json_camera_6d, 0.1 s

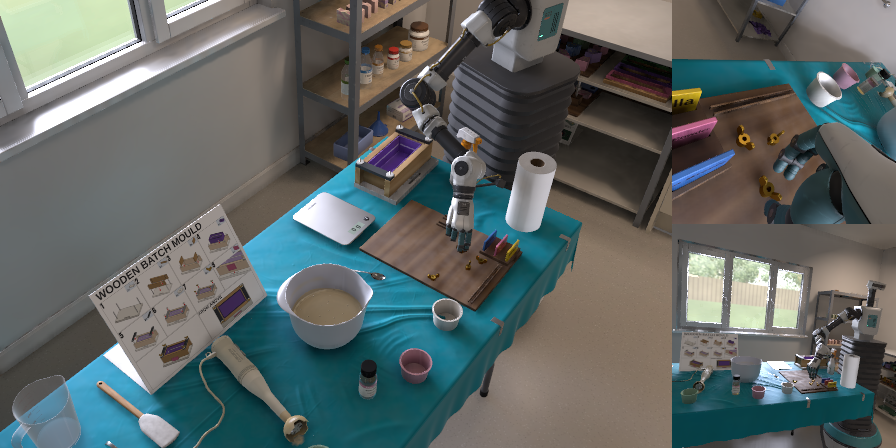R 377 55 2007, 0 74 67, -14 67 -73, 29, tips 15 25 124, 24 68 125, 7 69 125, -10 40 66, -21 39 59. Base. Camera 1434, 0 -74 -67
{"arm": {"position": [0.377, 0.055, 2.007], "rotation": [0.990, 0.098, -0.101, -0.141, 0.665, -0.733], "gripper": 0.029, "thumb": [0.015, 0.025, 0.124], "index": [0.024, 0.068, 0.125], "middle": [0.007, 0.069, 0.125], "ring": [-0.010, 0.040, 0.066], "little": [-0.021, 0.039, 0.059]}, "base": [0.000, 0.000, 0.000]}

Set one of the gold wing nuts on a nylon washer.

{"arm": {"position": [0.378, 0.057, 2.009], "rotation": [0.990, 0.098, -0.101, -0.141, 0.665, -0.733], "gripper": 0.029, "thumb": [0.015, 0.025, 0.124], "index": [0.024, 0.069, 0.125], "middle": [0.007, 0.069, 0.125], "ring": [-0.010, 0.040, 0.066], "little": [-0.021, 0.039, 0.059]}, "base": [0.000, 0.000, 0.000]}
